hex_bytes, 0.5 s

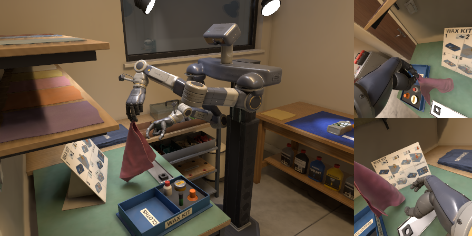R -139 569 1228, -30 58 -76, -93 0 37, 55, tips 15 12 124, 24 82 126, 7 81 125, -10 40 66, -21 39 60. L -208 400 1067, 0 100 0, 26 0 97, 0, tips 16 -50 121, 26 -53 125, 2 -51 124, -10 -43 56, -22 -42 51. Base. Camera 1576, -1 35 94, 100 3 0

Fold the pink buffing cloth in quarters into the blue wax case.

8008008008008008006D1800800800800800800800800800800800800800800800800800800800800800FFF800800800800800800800800800800800800800800800800800800
